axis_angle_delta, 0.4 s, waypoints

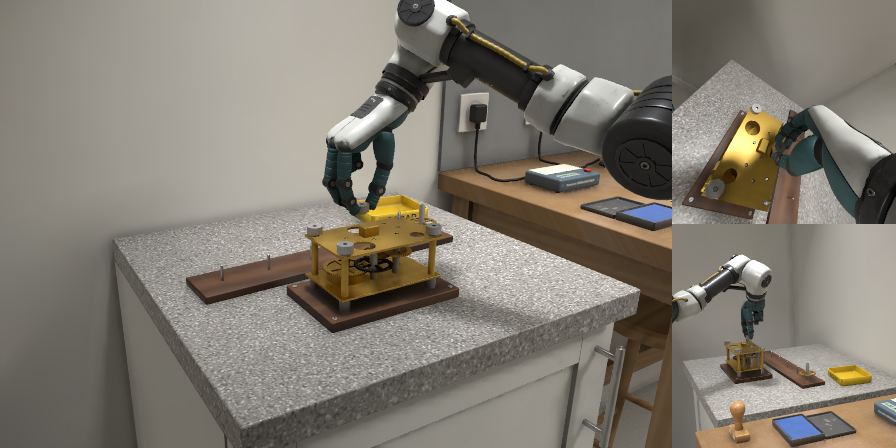R 530 -374 999, 0 0 -100, 59 81 0, 12, tips 14 32 124, 24 61 126, 6 58 125, -11 43 57, -22 41 51. Base. Camera 198 306 1227, 45 -83 -32, -88 -48 0

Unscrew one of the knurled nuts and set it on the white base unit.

position: 2.5 6.4 -0.1; rotation: 0.01 0.01 -1.00 26.4; gripper: 0.0; thumb: 0.2 0.7 -0.2; index: -0.1 -0.7 -0.2; middle: 0.0 -0.2 -0.1; ring: 0.0 0.0 0.0; little: 0.0 0.0 0.0
base: 0.0 0.0 0.0
